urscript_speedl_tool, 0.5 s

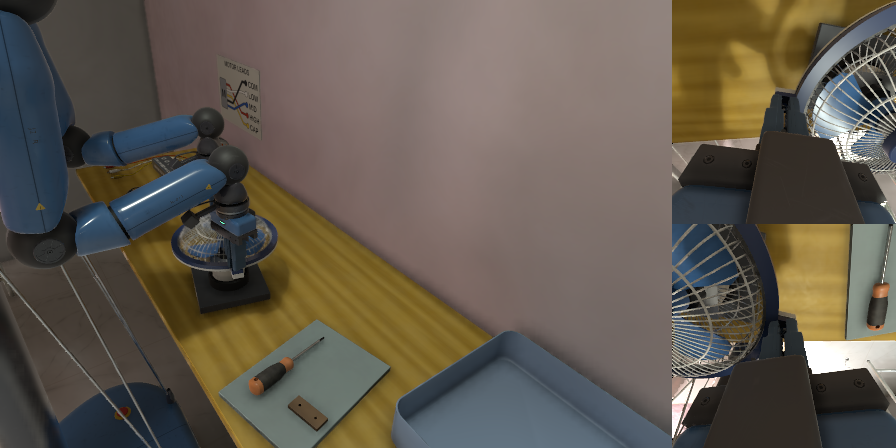R -186 550 773, 1 100 0, 74 0 -67, 8. L -289 551 1023, 0 100 -1, 36 0 -93, 8. Base. Camera 718, 3 50 87, 100 -5 0

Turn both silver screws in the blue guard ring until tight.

speedl(in_tool([0.002, 0.001, 0.001, 0.00, -0.01, 2.09]), a=5) # right
rq_move(242) # right
speedl(in_tool([0.000, 0.000, 0.000, 0.00, 0.00, 2.10]), a=5) # left
rq_move(242) # left
set_base([0.000, 0.000, 0.000])
